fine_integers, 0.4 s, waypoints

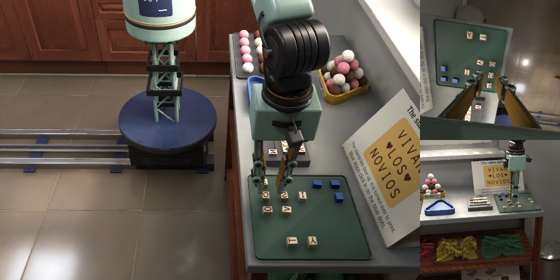R 987 334 75, -2 0 -100, 0 -100 0, 32. Base. Camera 1583 189 751, -73 1 -68, 0 100 1
98663,33436,7530,31398,57,-390,3187,0,0,0

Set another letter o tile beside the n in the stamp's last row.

101061,33025,5730,31429,-14,4,3190,8,-31,-1
